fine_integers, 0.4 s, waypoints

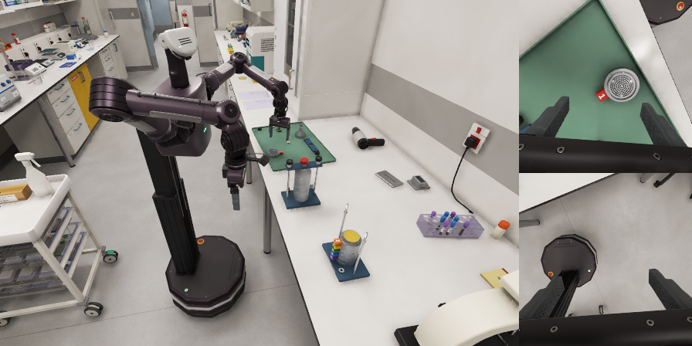R 323 -377 314, 0 0 -100, 0 -100 0, 110. L 463 343 144, 0 0 -100, -93 36 0, 92. Base. Camera 439 -1052 901, -5 80 -59, 100 6 -1
32324,-37745,31426,-31410,-6,35,11000,46276,34300,14428,-17766,25903,13,9198,0,0,0

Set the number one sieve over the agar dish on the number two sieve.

32337,-37761,31432,-31420,-5,30,11000,43158,36169,5471,-15574,27257,-62,9198,16,-22,-1
